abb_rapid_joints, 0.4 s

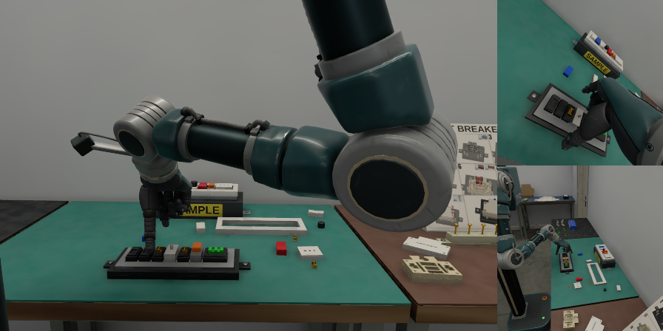R joints 4 29 -55 119 -13 -77 62, 361 -27 68, -1 1 -100, 100 1 -1, 71, tips 15 -11 123, 16 105 124, 7 44 74, -9 40 66, -21 39 59. Torso joints 874. Base. Camera -224 -176 309, 98 -1 -19, -1 -100 2
MoveAbsJ [3.5,29.0,-55.0,118.6,-12.5,-77.0,61.7], vmax, fine, tool0;
g_MoveTo 70.9;
Set_thumb [15.5,-11.4,123.3];
Set_index [15.5,105.0,124.0];
Set_middle [6.6,43.9,74.3];
Set_ring [-9.5,40.1,65.7];
Set_little [-21.4,39.0,59.4];
Set_torso [874.2];
Set_base [0.0,0.0,0.0];

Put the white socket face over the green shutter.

MoveAbsJ [3.4,31.7,-53.4,120.7,-10.2,-76.6,60.9], vmax, fine, tool0;
g_MoveTo 54.4;
Set_thumb [15.1,0.3,124.4];
Set_index [15.1,92.8,125.2];
Set_middle [6.6,43.9,74.4];
Set_ring [-9.5,40.2,65.2];
Set_little [-21.2,39.0,59.4];
Set_base [-0.1,0.0,0.0];
